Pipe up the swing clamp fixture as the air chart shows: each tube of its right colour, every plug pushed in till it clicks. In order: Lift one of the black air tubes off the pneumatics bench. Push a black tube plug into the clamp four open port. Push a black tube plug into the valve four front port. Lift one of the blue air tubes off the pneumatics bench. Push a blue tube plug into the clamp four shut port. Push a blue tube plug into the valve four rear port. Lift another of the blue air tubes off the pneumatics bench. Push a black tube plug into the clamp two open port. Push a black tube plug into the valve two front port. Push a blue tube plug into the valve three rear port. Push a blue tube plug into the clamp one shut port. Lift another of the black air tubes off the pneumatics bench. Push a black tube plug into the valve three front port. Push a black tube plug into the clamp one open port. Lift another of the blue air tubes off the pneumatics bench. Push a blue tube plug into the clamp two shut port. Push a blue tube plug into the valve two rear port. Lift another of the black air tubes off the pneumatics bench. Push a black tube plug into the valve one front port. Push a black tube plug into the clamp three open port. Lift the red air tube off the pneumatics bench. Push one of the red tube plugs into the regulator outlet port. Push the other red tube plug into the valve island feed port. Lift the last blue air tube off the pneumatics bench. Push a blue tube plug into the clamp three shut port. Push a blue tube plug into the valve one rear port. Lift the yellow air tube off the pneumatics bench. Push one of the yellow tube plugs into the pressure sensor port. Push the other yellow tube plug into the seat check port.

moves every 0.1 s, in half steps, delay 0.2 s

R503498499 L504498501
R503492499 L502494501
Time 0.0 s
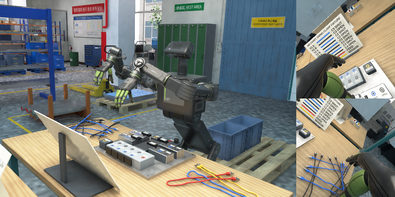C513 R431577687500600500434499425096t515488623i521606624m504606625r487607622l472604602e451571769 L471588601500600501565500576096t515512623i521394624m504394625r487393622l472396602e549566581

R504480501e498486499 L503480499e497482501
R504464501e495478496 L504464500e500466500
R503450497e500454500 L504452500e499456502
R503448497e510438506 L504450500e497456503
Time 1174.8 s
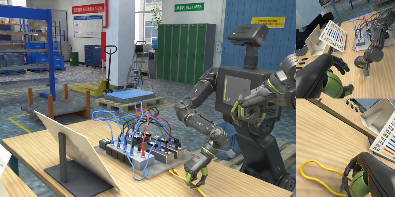C513 R548640490497600499409496459000t517536607i519551608m507545563r490542556l478542551e546588573 L583565459509597522593500464034t515477624i524429625m506429625r490459566l479461560e663556454

R496458516499490504500
R497462514499490504500
R498476510
hold
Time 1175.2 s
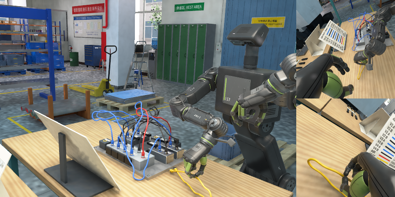C513 R547632492494600497412493453000t517536607i519551608m507545563r490543556l478542551e540584576 L583565459509597522593500464034t515477624i524429625m506429625r490459566l479461560e663556454

hold
hold
hold
R499478508
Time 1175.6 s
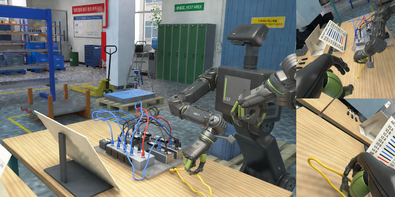C513 R547631492494600497413493452000t517536607i519551608m507545563r490543556l478542551e539583577 L583565459509597522593500464034t515477624i524429625m506429625r490459566l479461560e663556454

R498456512500498500500
R494440515499494504500
R495436518500490506500
R495434519499488508500e476454508
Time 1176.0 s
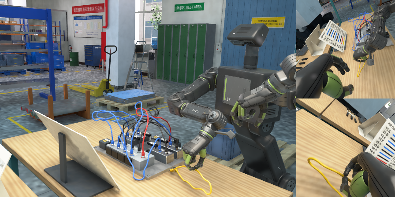C513 R546624494493600496414492450000t518536607i519551608m507545563r490543556l478542551e537580578 L583565459509597522593500464034t515477624i524429625m506429625r490459566l479461560e663556454

R495434518499488508500e474436507
R495434518499488508500e477442508
R495432518499488508500e481448510
R495432518500488506500e483442511
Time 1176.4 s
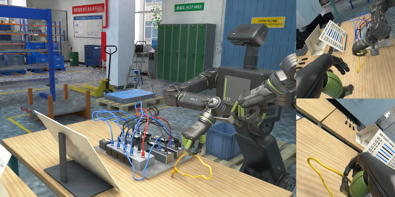C513 R545610497487599494419486443000t518536607i519551608m507545563r490543556l478542551e531569581 L583565459509597522593500464034t515477624i524429625m506429625r490459566l479461560e663556454

R495432518500488506500e484440513
R495434518497488507500e485450518
R495434518497488507500e487460516
R495432518499488508500e488460519
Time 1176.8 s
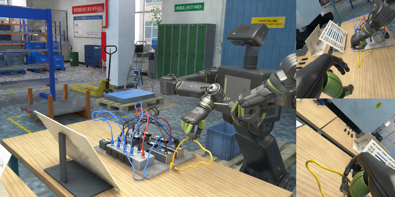C513 R544595500482598492426481436000t518536607i519551608m507545563r490543556l478542551e527557584 L583565459509597522593500464034t515477624i524429625m506429625r490459566l479461560e663556454

R495434518497488507500
R495434518497488507500
R496432516497488507500
R496432516497488507500
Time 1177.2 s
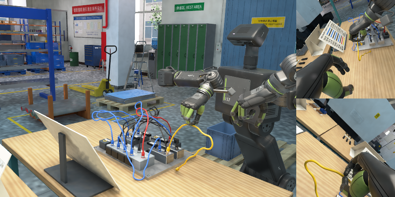C513 R542581503477597488433476430000t518536607i519551608m507545563r490543556l478542551e524549589 L583565459509597522593500464034t515477624i524429625m506429625r490459566l479461560e663556454

R496434516497486507500
R496434516495486507500
R496432516495488507500e495466524
R498432516495488507500e498464523
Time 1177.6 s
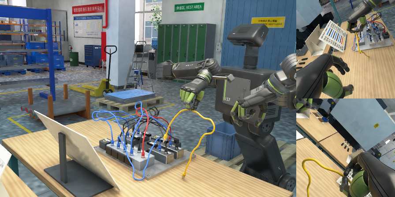C513 R541567506474595483442470424000t518536607i519551608m507545563r490543556l478542551e523543594 L583565459509597522593500464034t515477624i524429625m506429625r490459566l479461560e663556454

R499432514495488507500e498468521
R499432514495486507500
R497432514495486507500
R497434514495488507500
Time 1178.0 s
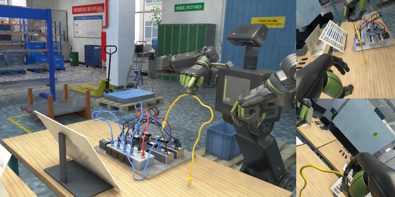C513 R541552508470593477451465420000t518536607i519551608m507545563r490543556l478542551e522536599 L583565459508597522593500464034t515477624i524429625m506429625r490459566l479461560e663556454

R497432514493488506500
R499432514493486506500e499488513
R499432514495486507500e500488511
R496432516494488504500
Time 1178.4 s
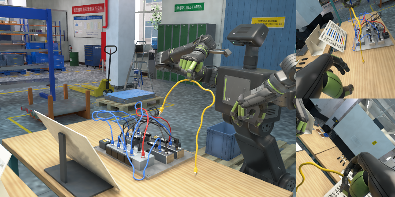C513 R540536511469590470463459417000t518536607i519551608m507545563r490543556l478542551e522532603 L583565459509597522593500464034t515477624i524429625m506429625r490459566l479461560e663556454

R495432518494486504500
R497434518493486506500
R496434520493486506500
R494434521493486506500
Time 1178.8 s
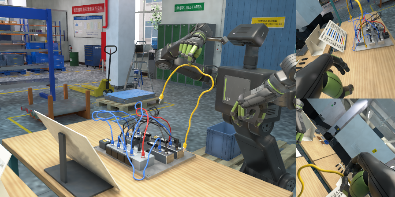C513 R539524513468588464472455415000t518536607i519551608m507545563r490543556l478542551e522528607 L583565459509597522593500464034t515477624i524429625m506429625r490459566l479461560e663556454

R494434521492486505500
R495436524492488505500
R494436526494488504500
R492436527494486504500
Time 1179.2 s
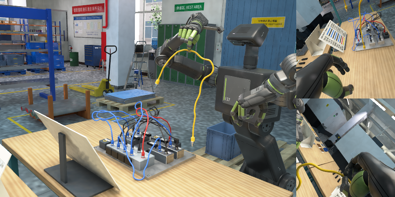C513 R537508517469584455483449416000t518536607i519551608m507545563r490543556l478542551e522526611 L583565459509597522593500464034t515477624i524429625m506429625r490459566l479461560e663556454

R492436527492486505500
R491440529492486503500
R492444527492488503500
R494454521494490504500e504488512
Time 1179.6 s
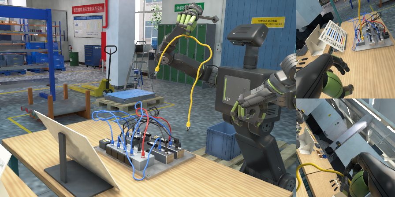C513 R536496522471581449493445417000t518536607i519551608m507545563r490543556l478542551e522523614 L583565459509597522593500464034t515477624i524429625m506429625r490459566l479461560e663556454

R498468516497494503500
R499482513
R500492506498498499500
hold
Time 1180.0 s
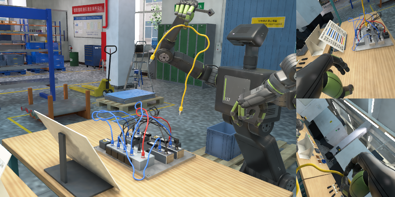C513 R535489525473579445498443418000t518536607i519551608m507545563r490543556l478542551e523521616 L583565459509597522593500464034t515477624i524429625m506429625r490459566l479461560e663556454

R500500504500500500500
hold
hold
hold
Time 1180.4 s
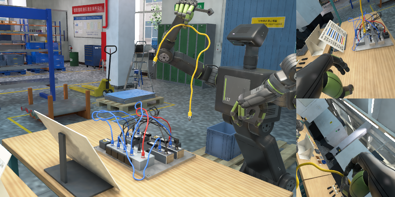C513 R535489525473579445498443418000t518536607i519551608m507545563r490543556l478542551e523521616 L583565459509597522593500464034t515477624i524429625m506429625r490459566l479461560e663556454

hold
R501498503
hold
hold
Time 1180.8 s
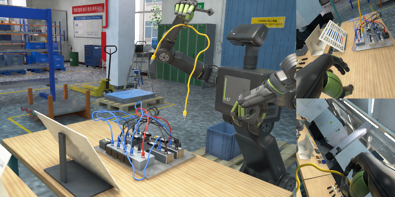C513 R535489525473579445498443418000t518536607i519551608m507545563r490543556l478542551e523521616 L583565459509597522593500464034t515477624i524429625m506429625r490459566l479461560e663556454

hold
R502486505
R502472505
R503462503
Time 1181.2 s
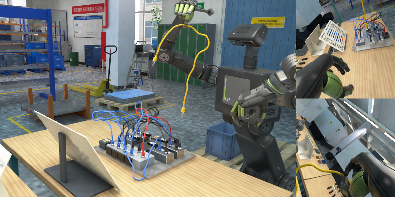C513 R534488525473579445498443418000t518536607i519551608m507545563r490543556l478542551e523521616 L583565459509597522593500464034t515477624i524429625m506429625r490459566l479461560e663556454

R501456503
R500456504
R500460504
R500468504
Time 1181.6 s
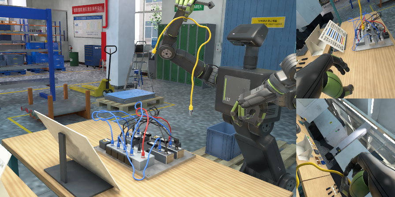C513 R535479525473579445498443418000t518536607i519551608m507545563r490543556l478542551e527515613 L583565459509597522593500464034t515477624i524429625m506429625r490459566l479461560e663556454

R502478505
R502488505
R500494504
hold
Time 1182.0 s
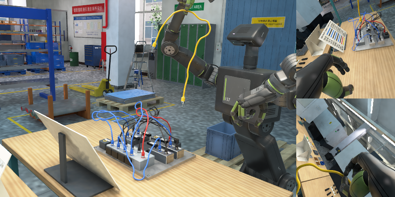C513 R535475525473579445498443418000t518536607i519551608m507545563r490543556l478542551e529512612 L583565459509597522593500464034t515477624i524429625m506429625r490459566l479461560e663556454

hold
hold
hold
B500498501
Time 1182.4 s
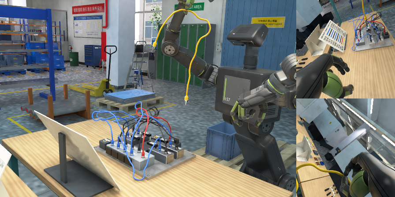C513 R535475525473579445498443418000t518536607i519551608m507545563r490543556l478542551e529512612 L583565459509597522593500464034t515477624i524429625m506429625r490459566l479461560e663556454

B499493503
B499486505
L499496508500500500500 B498478508
B497472510
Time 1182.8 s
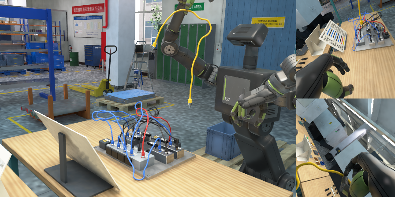C513 R534475525473579445499443418000t518536607i519551608m507545563r490543556l478542551e527512614 L583565461508597523594500465034t515477624i524429625m506429625r490459566l479461560e663556457

L498496510 B497466513
B497460515
B496454517
B496449519
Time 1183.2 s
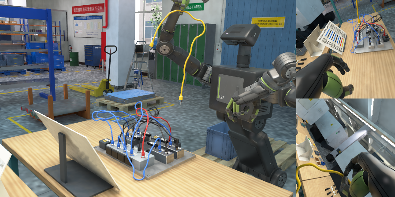C513 R530475537476579444502443418000t518536607i519551608m507545563r490543556l478542551e520512624 L582565474507597523595500468034t515477624i524429625m506429625r490459566l479461560e661556471

B496445521
B495441522
B495438523
B495435524
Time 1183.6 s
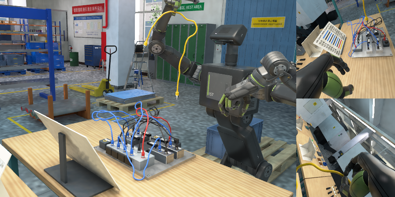C513 R523475552479579443507443418000t518536607i519551608m507545563r490543556l478542551e508512638 L579565492506597523597500474034t515477624i524429625m506429625r490459566l479461560e658556495

B495432525
B495430526
B495430527
B495430527
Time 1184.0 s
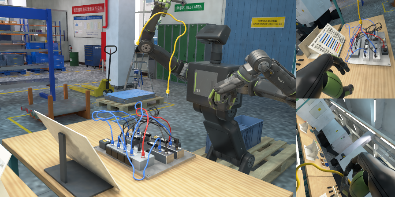C513 R514475571483579441513443419000t518536607i519551608m507545563r490543556l478542551e492512655 L573565515504597524598500482034t515477624i524429625m506429625r490459566l479461560e652556524

B495430526
B495431525
B495433525
B495435525
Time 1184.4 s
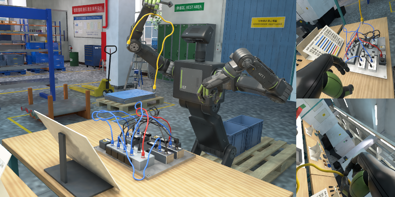C513 R502475589488579440520443420000t518536607i519551608m507545563r490543556l478542551e474512672 L566565539502597524599500490034t515477624i524429625m506429625r490459566l479461560e644556554

B495438523
B495442521
B496446520
B496451519
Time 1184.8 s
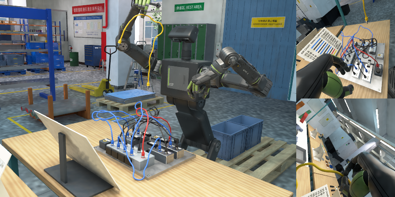C513 R490475605493579439525443422000t518536607i519551608m507545563r490543556l478542551e456512685 L557565560501597524600500497034t515477624i524429625m506429625r490459566l479461560e635556580

B496457517
B497462514
B498468512
B498474510
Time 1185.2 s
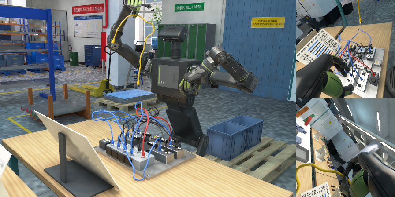C513 R481475616496579439529443424000t518536607i519551608m507545563r490543556l478542551e443512694 L550565574500597524600500502034t515477624i524429625m506429625r490459566l479461560e627556598

B498481507
B499488504
B499495502
L504498500
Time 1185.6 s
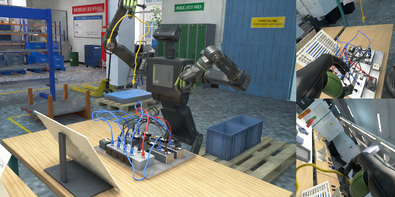C513 R476475621497579439531443424000t518536607i519551608m507545563r490543556l478542551e437512698 L547565580499597524600500504034t515477624i524429625m506429625r490459566l479461560e623556606

hold
hold
hold
hold
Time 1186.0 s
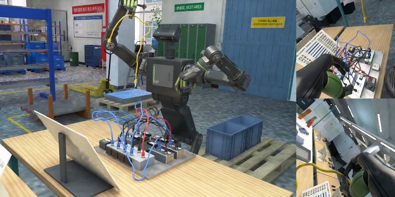C513 R477475620497579439531443424000t518536607i519551608m507545563r490543556l478542551e437512698 L548565580499597524600500504034t515477624i524429625m506429625r490459566l479461560e623556606

hold
hold
hold
L501498503
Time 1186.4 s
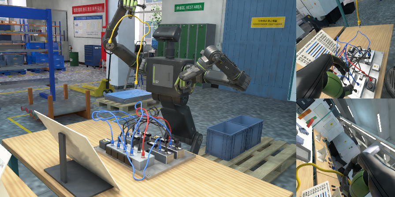C513 R477475620497579439531443424000t518536607i519551608m507545563r490543556l478542551e437512698 L547565580499597524600500504034t515477624i524429625m506429625r490459566l479461560e623556606

hold
R498498506
hold
hold
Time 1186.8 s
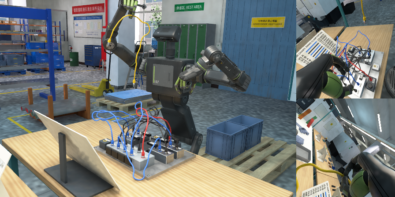C513 R477475620497579439531443424000t518536607i519551608m507545563r490543556l478542551e437512698 L547565580499597524600500504034t515477624i524429625m506429625r490459566l479461560e623556606

hold
hold
hold
hold
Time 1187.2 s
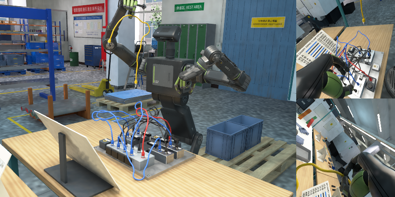C513 R477475620497579439531443424000t518536607i519551608m507545563r490543556l478542551e437512698 L547565580499597524600500504034t515477624i524429625m506429625r490459566l479461560e623556606

hold
hold
hold
hold
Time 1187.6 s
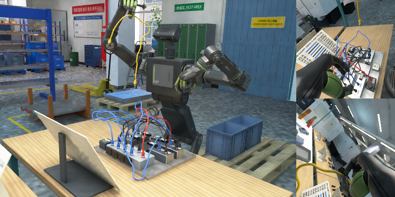C513 R477475620497579439531443424000t518536607i519551608m507545563r490543556l478542551e437512698 L547565580499597524600500504034t515477624i524429625m506429625r490459566l479461560e623556606

hold
hold
hold
hold
